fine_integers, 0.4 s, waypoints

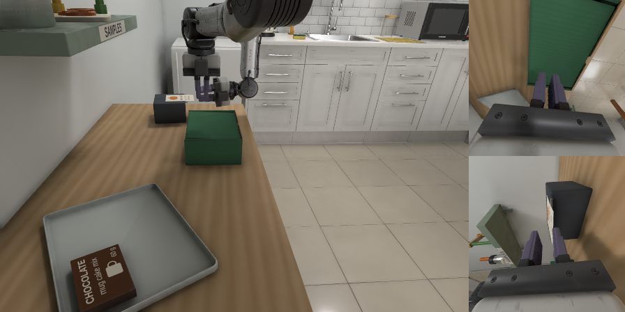R 247 -206 88, 91 40 -9, -2 -17 -99, 22. L 156 55 172, 0 0 -100, -96 -29 0, 9. Base. Camera -95 818 402, 18 -87 -47, -98 -22 3
24695,-20626,8816,-15363,8510,-9771,2170,15588,5527,17237,25269,-18666,6,925,0,0,0

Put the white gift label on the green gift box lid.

26975,-19690,7694,-14172,9345,-8989,2170,15557,5520,17267,25297,-18673,4,963,-2,-2,-2
